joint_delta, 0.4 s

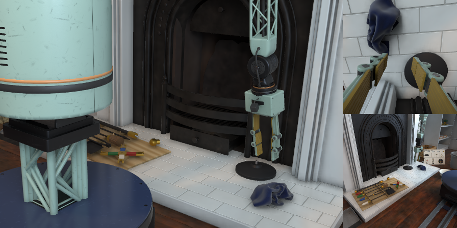R joints 16 90 83 73 -3 -77, 796 -244 202, 12 -9 -99, 23 97 -6, 61. Torso joints 9. Base. Camera -618 -772 794, 79 54 -30, 57 -82 3

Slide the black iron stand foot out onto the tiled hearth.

R517502490599553509497 B500500500
